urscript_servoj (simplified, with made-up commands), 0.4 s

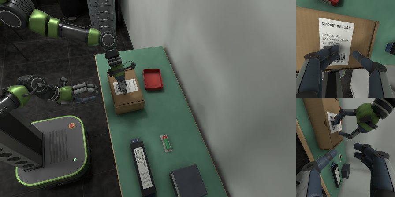R joints -51 -28 104 -31 -57 62, 391 -76 161, 96 1 -28, 28 1 96, 40, tips 0 -29 146, 12 28 147, -12 28 146. L joints -18 10 69 53 -61 87, 530 -29 96, 17 -20 -97, 1 -98 20, 30, tips 0 24 146, 12 -23 147, -12 -22 146. Torso joints 836. Base. Camera 428 -537 876, 22 47 -86, 96 -27 10
right: servoj([-0.8854, -0.4807, 1.8130, -0.5338, -0.9966, 1.0859])
right: rq_move(175)
right: set_thumb([0.000, -0.029, 0.146])
right: set_index([0.012, 0.028, 0.147])
right: set_middle([-0.012, 0.028, 0.146])
left: servoj([-0.3191, 0.1798, 1.2078, 0.9209, -1.0681, 1.5248])
left: rq_move(195)
left: set_thumb([0.000, 0.024, 0.146])
left: set_index([0.012, -0.023, 0.147])
left: set_middle([-0.012, -0.022, 0.146])
set_torso([0.836])
set_base([0.000, 0.000, 0.0000])

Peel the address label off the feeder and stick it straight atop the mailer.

right: servoj([-0.8815, -0.4796, 1.8125, -0.5314, -0.9956, 1.0810])
left: servoj([-0.2949, 0.2703, 1.0721, 0.9506, -1.0566, 1.4597])
left: rq_move(186)
left: set_index([0.012, -0.023, 0.146])
left: set_middle([-0.012, -0.030, 0.149])
set_base([0.000, 0.000, -0.0001])
